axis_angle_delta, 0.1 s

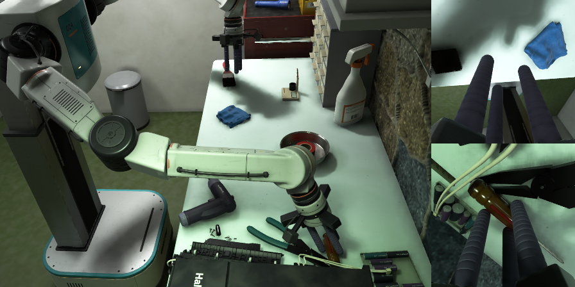R 855 -511 25, 42 -13 -90, -91 -9 -41, 35. L 590 217 122, 0 -21 -98, 31 -93 20, 41. Camera 690 -1130 808, -12 79 -61, 99 9 -7

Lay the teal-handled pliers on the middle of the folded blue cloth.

right position: 0.4 0.3 0.8; rotation: 0.78 0.59 -0.18 0.2; gripper: 2.9
left position: 0.0 0.0 0.0
